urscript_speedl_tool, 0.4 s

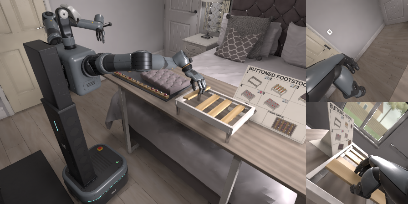R 263 620 1030, 12 99 -10, 69 -16 -71, 34, tips 17 23 123, 26 73 125, 6 73 124, -15 73 121. L -458 533 1771, 0 100 2, 38 1 -93, 52, tips 17 -13 124, 27 -81 125, 6 -81 124, -16 -81 121. Base. Camera 767, -1 56 83, 100 2 0

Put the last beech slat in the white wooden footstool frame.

speedl(in_tool([-0.003, -0.006, 0.016, 0.00, 0.01, -0.06]), a=5) # right
rq_move(205) # right
set_thumb([0.000, 0.000, 0.000]) # right
set_index([0.000, 0.000, 0.000]) # right
set_middle([0.000, 0.000, 0.000]) # right
set_ring([0.000, 0.000, 0.000]) # right
speedl(in_tool([0.000, 0.000, 0.000, 0.00, 0.00, 0.00]), a=5) # left
rq_move(117) # left
set_thumb([0.000, 0.000, 0.000]) # left
set_index([0.000, 0.000, 0.000]) # left
set_middle([0.000, 0.000, 0.000]) # left
set_ring([0.000, 0.000, 0.000]) # left
set_base([0.000, 0.000, 0.000])
